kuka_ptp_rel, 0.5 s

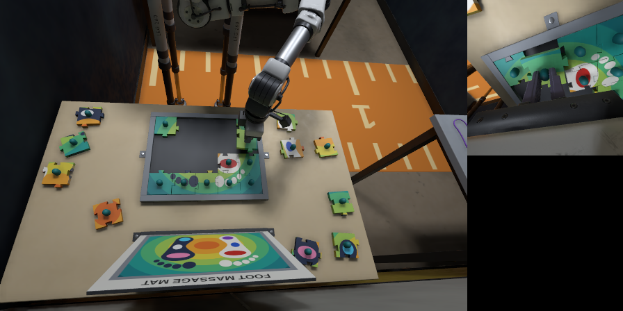R joints -85 107 92 120 76 80 -117, 621 171 66, 0 -1 -100, 99 -10 0, 16. Torso joints 560. Base. Camera 999 30 711, -43 13 -89, 5 99 12

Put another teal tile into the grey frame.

PTP_REL {A1 0.14, A2 -0.69, A3 1.75, A4 -0.61, A5 1.10, A6 -0.95, A7 -1.56}
GRIP(0.4)
